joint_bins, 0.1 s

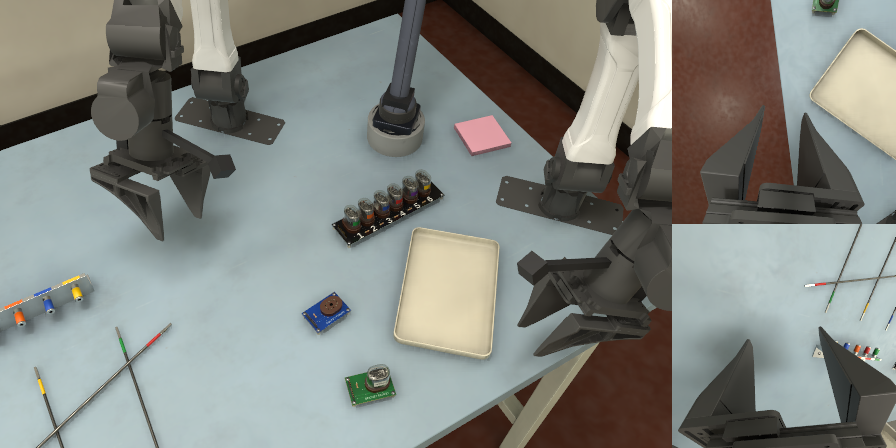R joints 11 -12 121 47 92 110, 376 -205 118, 40 4 -92, 91 -17 39, 75. L joints -13 -9 122 49 72 109, 385 281 118, 36 -24 -90, -84 -51 -20, 43. Camera 794 179 787, -57 -21 -79, -34 94 0

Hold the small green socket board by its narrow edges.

136 133 124 125 132 121 255 129 135 123 129 124 126 145
